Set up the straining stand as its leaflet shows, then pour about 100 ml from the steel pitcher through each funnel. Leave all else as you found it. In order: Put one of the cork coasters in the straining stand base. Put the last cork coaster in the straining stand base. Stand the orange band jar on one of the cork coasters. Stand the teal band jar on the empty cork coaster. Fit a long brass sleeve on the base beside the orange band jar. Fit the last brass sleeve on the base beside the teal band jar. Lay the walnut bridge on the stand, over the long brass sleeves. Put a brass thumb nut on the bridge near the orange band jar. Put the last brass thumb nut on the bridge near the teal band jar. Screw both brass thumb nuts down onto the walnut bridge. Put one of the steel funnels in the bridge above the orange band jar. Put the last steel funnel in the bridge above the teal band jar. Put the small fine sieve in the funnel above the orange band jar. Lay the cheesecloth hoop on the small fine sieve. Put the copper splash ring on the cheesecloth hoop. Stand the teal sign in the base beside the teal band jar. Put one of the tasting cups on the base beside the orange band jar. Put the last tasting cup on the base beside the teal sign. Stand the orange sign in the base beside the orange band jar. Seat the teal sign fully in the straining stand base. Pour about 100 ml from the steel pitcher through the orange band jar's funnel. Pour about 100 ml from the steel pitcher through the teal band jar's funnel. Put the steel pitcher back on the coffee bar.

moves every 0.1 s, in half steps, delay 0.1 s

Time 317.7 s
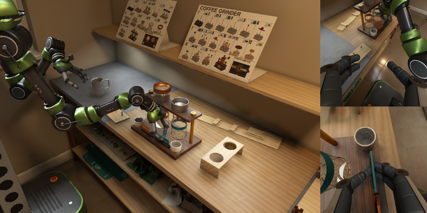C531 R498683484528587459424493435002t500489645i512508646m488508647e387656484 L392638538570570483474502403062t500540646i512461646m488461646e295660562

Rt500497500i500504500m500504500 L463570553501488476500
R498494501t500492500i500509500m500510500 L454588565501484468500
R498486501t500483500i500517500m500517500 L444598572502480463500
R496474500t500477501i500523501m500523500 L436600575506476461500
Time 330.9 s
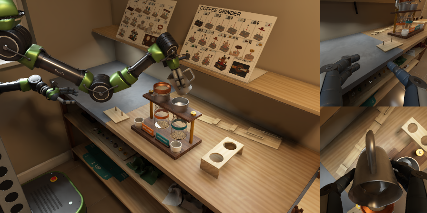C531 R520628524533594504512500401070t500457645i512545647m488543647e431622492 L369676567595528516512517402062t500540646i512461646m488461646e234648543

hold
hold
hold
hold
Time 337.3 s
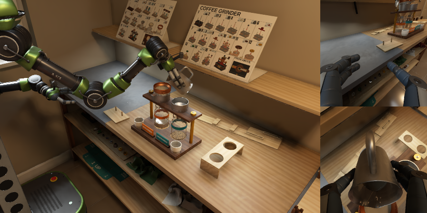C531 R519628525552585504511497401070t500457645i512545647m488543647e423631492 L369676567595528516512517402062t500540646i512461646m488461646e235648543

hold
hold
hold
hold
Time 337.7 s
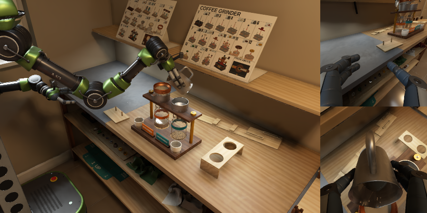C531 R519628525552585504511497401070t500457645i512545647m488543647e423631492 L369676567595528516512517402062t500540646i512461646m488461646e235648543

hold
hold
hold
hold
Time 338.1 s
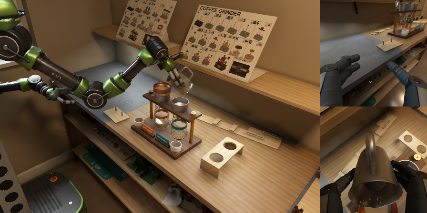C531 R519628525552585504511497401070t500457645i512545647m488543647e423631492 L369676567595528516512517402062t500540646i512461646m488461646e235648543

hold
R500496496
R506494491
R521490484
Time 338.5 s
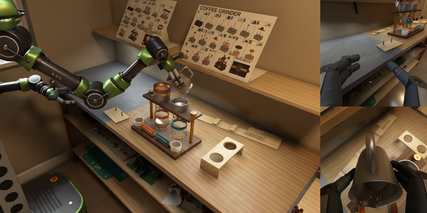C531 R519628524552585504511497401070t500457645i512545647m488543647e423630492 L369676567595528516512517402062t500540646i512461646m488461646e235648543

R534486483
R550488475
R561496465
R571506452501500497500
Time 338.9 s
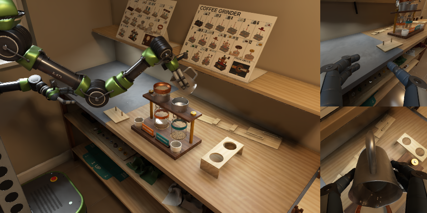C531 R527627521552585504511497401070t500457645i512545647m488543647e428625490 L369676567595528516512517402062t500540646i512461646m488461646e235648543

R573518443
R560526435
R541532435
R514528441
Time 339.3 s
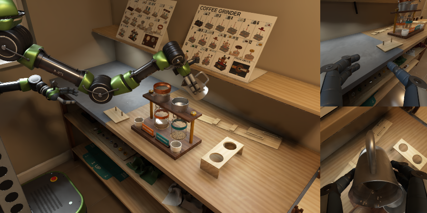C531 R538631513552585504511498401070t500457645i512545647m488543647e433619486 L370676567595528516512517402062t500540646i512461646m488461646e235648543

R495524451
R489514464
R492508477500500500500
R497500488
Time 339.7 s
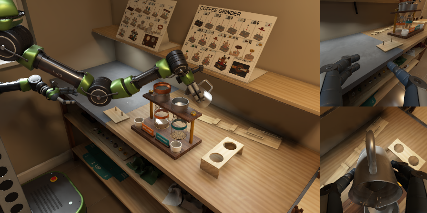C531 R540636503553585504511498401070t500457645i512545647m488543647e432621481 L369676566595528516512517402062t500540646i512461646m488461646e235648543

hold
hold
hold
hold
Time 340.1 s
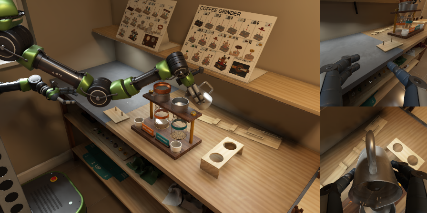C531 R540637502552585504511498401070t500457645i512545647m488543647e432620481 L370676567595528516512517402062t500540646i512461646m488461646e235648543

hold
hold
hold
hold
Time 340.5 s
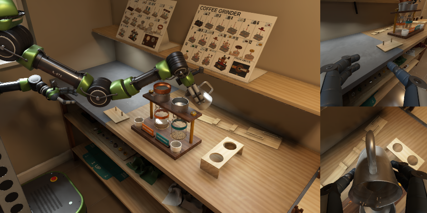C531 R540637502552585504511498401070t500457645i512545647m488543647e432620481 L369676567595528516512517402062t500540646i512461646m488461646e235648543

hold
hold
hold
R496494500500500496500
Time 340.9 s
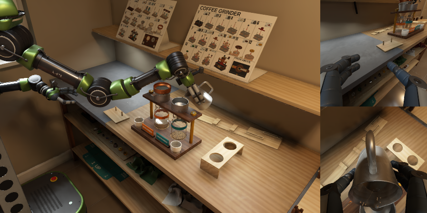C531 R540637502552585504511498401070t500457645i512545647m488543647e432620481 L369676567595528516512517402062t500540646i512461646m488461646e235648543

R496492500498498494500
R496492500501498490500
R494490499500498486500
R494492499502500482500
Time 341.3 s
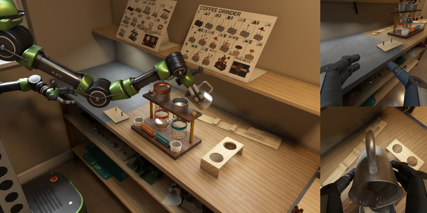C531 R540636502555584504512497401070t500457645i512545647m488543647e432622481 L369676567595528516512517402062t500540646i512461646m488461646e235648543

R494492499502500482500
R493492500502500482500
R493492500502500482500
R493490500501500483500
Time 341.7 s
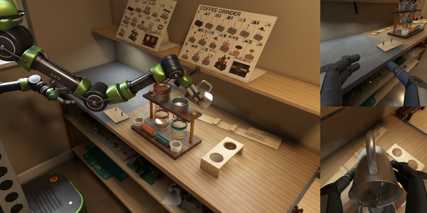C531 R540636502564577506512497401070t500457645i512545647m488543647e427628480 L369676567595528516512517402062t500540646i512461646m488461646e235648543

R494490499501500483500
R493490500502500484500
R493492500503500486500
R496492500502500489500
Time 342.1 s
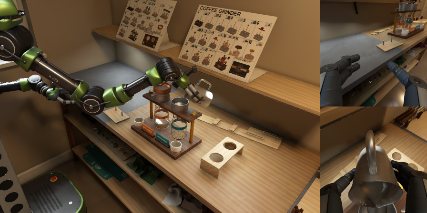C531 R540635502571570506511497401070t500457645i512545647m488543647e423632480 L369676567595528516512517402062t500540646i512461646m488461646e235648543

R496494500501500490500
hold
R494494499500500493500
R494494499500500493500
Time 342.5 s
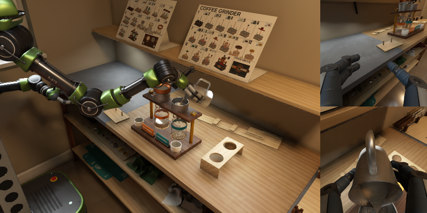C531 R540634502574567507511497401070t500457645i512545647m488543647e422633480 L369676567595528516512517402062t500540646i512461646m488461646e235648543

R494494499500500493500
R496492500500500493500
R496492500501500494500
R494494502501500494500
